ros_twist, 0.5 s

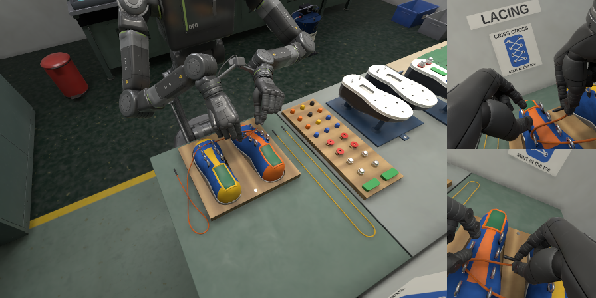R 558 -105 104, 24 22 -95, 96 -19 20, 0, tips 15 39 125, 16 55 126, 7 44 66, -10 42 58, -22 41 53. L 549 -25 126, 57 -49 -66, -75 3 -66, 5, tips 15 -33 125, 15 -61 125, 6 -43 74, -10 -40 66, -21 -39 59. Base. Camera 927 -317 604, -56 24 -80, 45 89 -4

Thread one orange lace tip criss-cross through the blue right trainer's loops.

right_twist: {linear: {x: 0.024, y: 0.014, z: -0.021}, angular: {x: 0.33, y: 0.01, z: 0.11}}
right_gripper: {position: 0.000}
right_thumb: {thumb_x: 0.000, thumb_y: 0.000, thumb_z: 0.000}
right_index: {index_x: 0.000, index_y: 0.000, index_z: 0.000}
right_middle: {middle_x: 0.000, middle_y: 0.000, middle_z: 0.000}
right_ring: {ring_x: 0.000, ring_y: 0.000, ring_z: 0.000}
right_little: {little_x: 0.000, little_y: 0.000, little_z: 0.000}
left_twist: {linear: {x: 0.005, y: -0.010, z: 0.000}, angular: {x: -0.03, y: 0.00, z: -0.06}}
left_gripper: {position: 0.004}
left_thumb: {thumb_x: 0.000, thumb_y: 0.000, thumb_z: 0.000}
left_index: {index_x: 0.000, index_y: 0.000, index_z: 0.000}
left_middle: {middle_x: 0.000, middle_y: 0.000, middle_z: 0.000}
left_ring: {ring_x: 0.000, ring_y: 0.000, ring_z: 0.000}
left_little: {little_x: 0.000, little_y: 0.000, little_z: 0.000}
cmd_vel: {linear: {x: 0.000, y: 0.000}, angular: {z: 0.000}}
